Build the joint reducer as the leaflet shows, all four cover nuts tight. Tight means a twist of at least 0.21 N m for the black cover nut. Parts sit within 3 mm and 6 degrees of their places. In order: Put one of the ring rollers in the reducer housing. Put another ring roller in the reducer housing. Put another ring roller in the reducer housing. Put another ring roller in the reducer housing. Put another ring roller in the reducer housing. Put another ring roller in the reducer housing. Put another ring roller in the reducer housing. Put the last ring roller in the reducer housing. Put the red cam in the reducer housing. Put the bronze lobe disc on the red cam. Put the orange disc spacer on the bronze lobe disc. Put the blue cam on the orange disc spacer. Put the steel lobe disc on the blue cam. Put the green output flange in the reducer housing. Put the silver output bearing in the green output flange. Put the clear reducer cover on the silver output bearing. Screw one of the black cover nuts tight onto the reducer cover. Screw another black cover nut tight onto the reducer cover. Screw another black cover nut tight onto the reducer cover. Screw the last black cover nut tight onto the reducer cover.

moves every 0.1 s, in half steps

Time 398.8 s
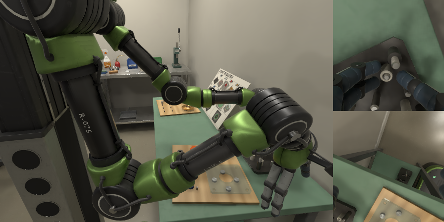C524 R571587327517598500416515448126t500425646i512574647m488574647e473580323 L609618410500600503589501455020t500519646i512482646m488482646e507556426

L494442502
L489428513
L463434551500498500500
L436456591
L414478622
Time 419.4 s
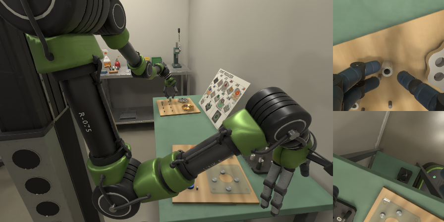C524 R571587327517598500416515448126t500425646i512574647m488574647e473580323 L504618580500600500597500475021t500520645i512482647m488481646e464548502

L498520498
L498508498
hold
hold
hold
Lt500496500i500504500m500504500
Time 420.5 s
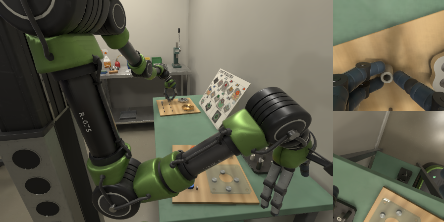C524 R571587327517598500416515448126t500425646i512574647m488574647e473580323 L504621580500600500597500475009t500514645i512488647m488488647e464547503

Lt500501500i500501500m500505500
L498494498t500498499i500502499m500501499
L498486498t500494498i500505498m500503499
L500472496t500493497m500502498
L503460490500502500500t500495498i500504498
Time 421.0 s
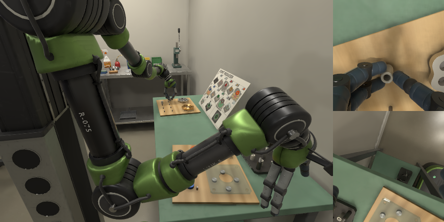C524 R571587327517598500416515448126t500425646i512574647m488574647e473580323 L504619580500600500597500475007t500513645i512489647m488489647e463548502

L514456467500506500500m500503499
L526460440500510500500m500503499
L543470405500514500500t500496499i500505498m500504499
L559478376500518500500
L570486355500522500500t500495498i500506498m500505498
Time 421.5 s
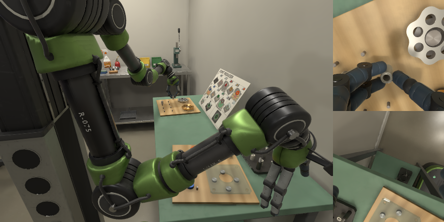C524 R571587327517598500416515448126t500425646i512574647m488574647e473580323 L511612567500600500595500468006t500513645i512489647m488490646e465558491

L574488347500524500500t500494498
L573488345500524500500
L573488345500524500500
L573488345500524500500
L575488344500524500500
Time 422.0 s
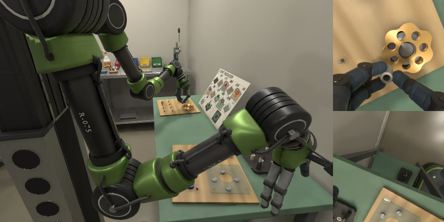C524 R571587327517598500416515448126t500425646i512574647m488574647e473580323 L527610535500600502588501452006t500513645i512490647m488490646e467570470

L575488344500524500500
L575490344498524500500
L573490345498524500500
L574488347498524500500
L574488347500524500500
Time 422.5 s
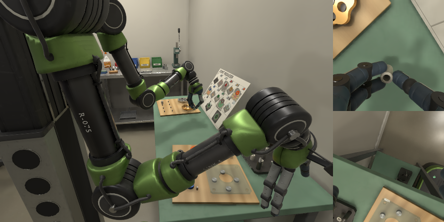C524 R571587327517598500416515448126t500425646i512574647m488574647e473580323 L543607502499600502578502438006t500513645i512490647m488490646e468575456

L574488347500524500500
L574490347500524500500
L574488347500524500500
L576488346500524500500
L576488346500524500500
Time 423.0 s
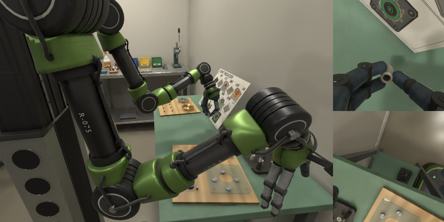C524 R571587327517598500416515448126t500425646i512574647m488574647e473580323 L559605470499600503566503425006t500513645i512490647m488490646e473575447

L574488347498524500500
L574488347498524500500
L574488347500524500500
L574490347500524500500
L574492347500524500500
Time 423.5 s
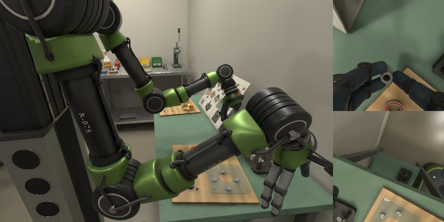C524 R571587327517598500416515448126t500425646i512574647m488574647e473580323 L575603438498600504552504415006t500513645i512490647m488490646e485571439

L574494347498524500500
L574496347498524500500
L574498347500524500500
L574498351500524498500
L570498357500522498500
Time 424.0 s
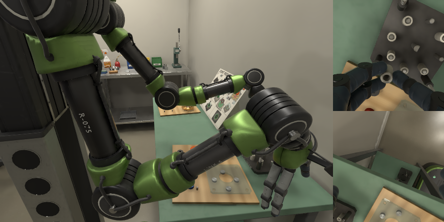C524 R571587327517598500416515448126t500425646i512574647m488574647e473580323 L591603405498600505536505407006t500513645i512490647m488490646e501561428

L558508380498520498500
L542520409498514498500
L524534446
L510540475500504498500
L504532496
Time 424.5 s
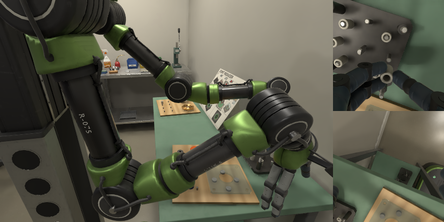C524 R571587326517598500416515448126t500425646i512574647m488574647e473580323 L600608387498600505527505404006t500513645i512490647m488490646e511551419

L500520502
L498508502
hold
hold
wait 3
L496498504
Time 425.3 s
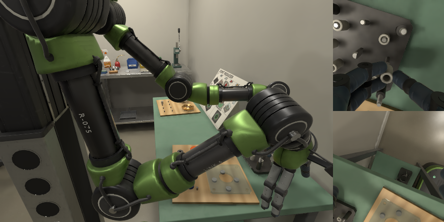C524 R571587327517598500416515448126t500425646i512574647m488574647e473580323 L600611387499600505526505404006t500513645i512490647m488490646e511550419

hold
L496498504
L496498504
hold
hold
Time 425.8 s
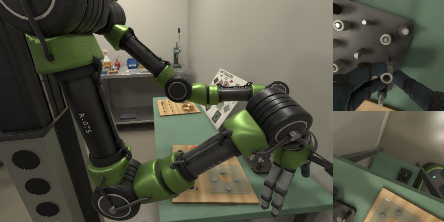C524 R571587327517598500416515448126t500425646i512574647m488574647e473580323 L600611387499600505526505404006t500513645i512490647m488490646e511551419

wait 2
L498500500
L500502500
L502502500500500498500
L504502502
L502502502
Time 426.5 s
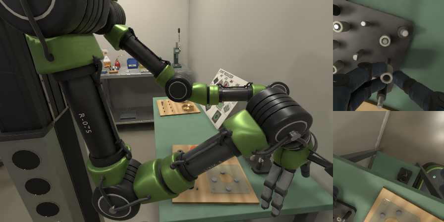C524 R571587327517598500416515448126t500425646i512574647m488574647e473580323 L601611387500600505526505404006t500513645i512490647m488490646e511550419

L500504502
L498506502
L498508502
L498510502
L498510500
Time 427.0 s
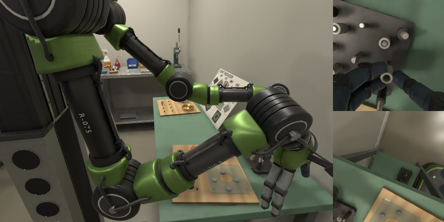C524 R571587327517598500416515448126t500425646i512574647m488574647e473580323 L601613387500600505526505404006t500513645i512490647m488490646e512550419

L496512500
L496512500
L496512502
L498510502
L498510502
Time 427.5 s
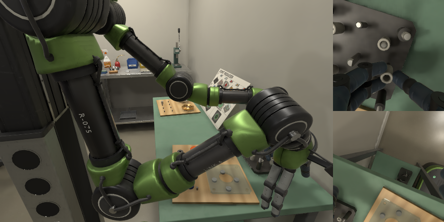C524 R571587327517598500416515448126t500425646i512574647m488574647e473580323 L601616387500600505526505404006t500513645i512490647m488490646e512550419

L498512500
L496512500
L496510500
L496510500
L498510502
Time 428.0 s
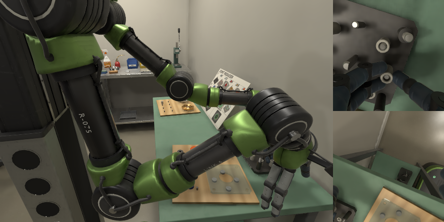C524 R571587327517598500416515448126t500425646i512574647m488574647e473580323 L601619387500600505526505404006t500513645i512490647m488490646e512549419

L498508502
hold
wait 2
L496498500t500497499i500503499m500502499
Lt500499500i500501500m500501500
Lt500501500i500499500m500499500
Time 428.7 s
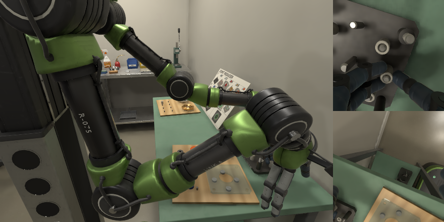C524 R571587327517598500416515448126t500425646i512574647m488574647e473580323 L601620387500600505526505404007t500513645i512489647m488489646e513549419

Lt500503500i500497500m500497500
Lt500504500i500496500m500496500
Lt500506500i500493500m500494500
Lt500504500m500494500
Lm500496500
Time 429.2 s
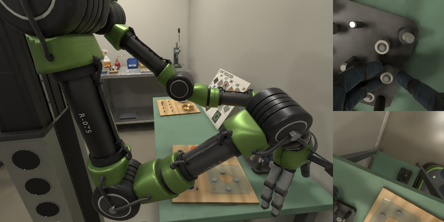C524 R571587327517598500416515448126t500425646i512574647m488574647e473580323 L601620387500600505526505404019t500519645i512483647m488484646e513549419

Li500499500
hold
L498496502
L498494502
L498488502
L496476502
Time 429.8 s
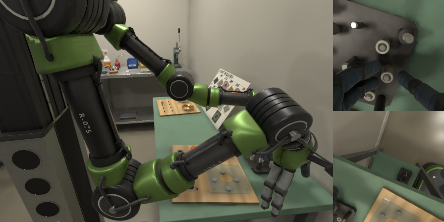C524 R571587327517598500416515448126t500425646i512574647m488574647e473580323 L601619387500600505526505404021t500519645i512482647m488482646e513549419

L496458502
L494436504
L482430525500496500500
L458442563500488500500
L435462601498482500500
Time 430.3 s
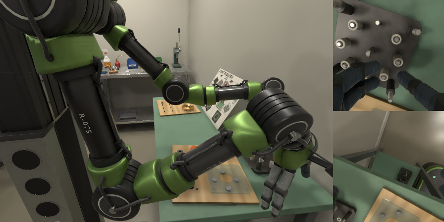C524 R571587326517598500416515448126t500425646i512574647m488574647e473580323 L598607393500600505530504405021t500519645i512482647m488482646e508554421

L419480626498476500500
L409492637498474500500
L408498641500474500500
L410500641500474500500
L409502639500474500500
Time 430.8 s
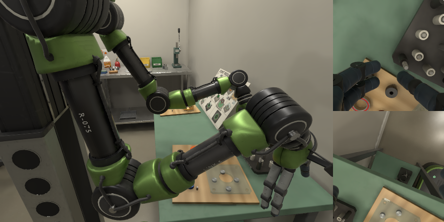C524 R571587327517598500416515448126t500425646i512574647m488574647e473580323 L580606421501600503547503412021t500519645i512482647m488482646e489569433

L409504639500474500500
L409506639500474500500
L409506639500474500500
L409506639500474500500
L409504637500476500500
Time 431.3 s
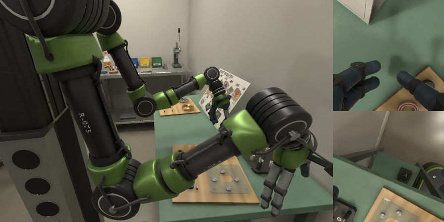C524 R571587327517598500416515448126t500425646i512574647m488574647e473580323 L561607450501600502563501422021t500519645i512482647m488482646e472576440

L411504636500474500500
L411504636500474502500
L411504636500474502500
L409504637500476500500
L409504639500474500500
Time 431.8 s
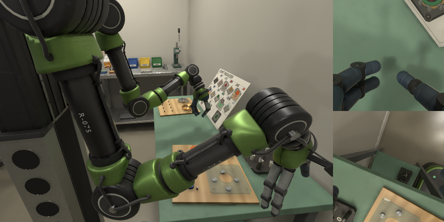C524 R571587327517598500416515448126t500425646i512574647m488574647e473580323 L543608479501600501576500435021t500519645i512482647m488482646e461578444

L409506637500474500500
L411504638500474500500
L411504636500474502500
L411504638500476502500
L411504636502474502500
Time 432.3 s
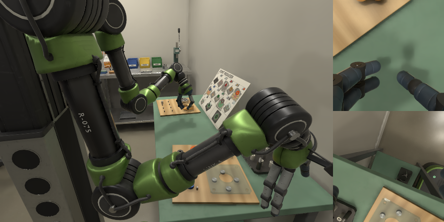C524 R571587327517598500416515448126t500425646i512574647m488574647e473580323 L525609508500600500587500450021t500519645i512482647m488482646e458578451

L411504638502474500500
L411504636500474500500
L411504636500474500500
L411504636500476500500
L411502636500476500500
